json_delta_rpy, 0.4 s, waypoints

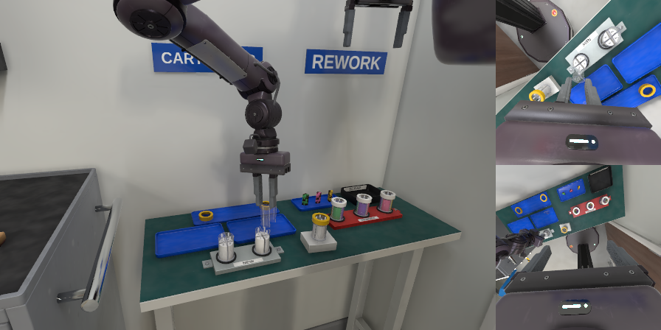R 443 30 496, 0 0 -100, 0 -100 0, 110. L 366 273 132, -17 -4 -98, 52 84 -13, 25. Base. Camera -216 367 439, 94 -8 -34, -8 -100 2

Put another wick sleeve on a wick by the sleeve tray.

{"right": {"position": {"x": 0.1, "y": -0.1, "z": -0.1}, "rotation": {"roll": 0.0, "pitch": 0.1, "yaw": 0.0}}, "left": {"position": {"x": -0.3, "y": 1.5, "z": -9.6}, "rotation": {"roll": 0.2, "pitch": 0.2, "yaw": -0.4}, "grip": 0.21}}
